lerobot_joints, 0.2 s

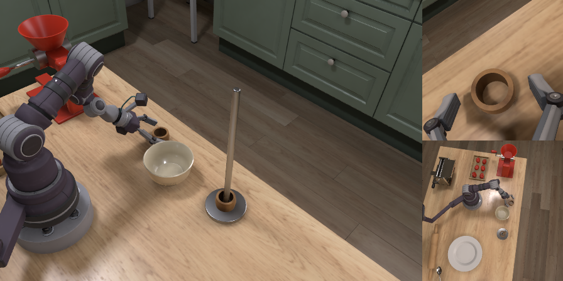R joints -56 66 31 111 66 -27 -127, 206 258 29, 71 27 -66, 35 -93 0, 74. Camera 325 -503 747, 2 72 -70, 100 0 3
{"j1.pos": -55.5, "j2.pos": 65.7, "j3.pos": 31.1, "j4.pos": 111.3, "j5.pos": 65.7, "j6.pos": -27.3, "j7.pos": -126.8, "grip.pos": 80}

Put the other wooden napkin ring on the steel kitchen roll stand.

{"j1.pos": -55.1, "j2.pos": 68.7, "j3.pos": 29.4, "j4.pos": 107.9, "j5.pos": 63.4, "j6.pos": -29.1, "j7.pos": -129.0, "grip.pos": 80}
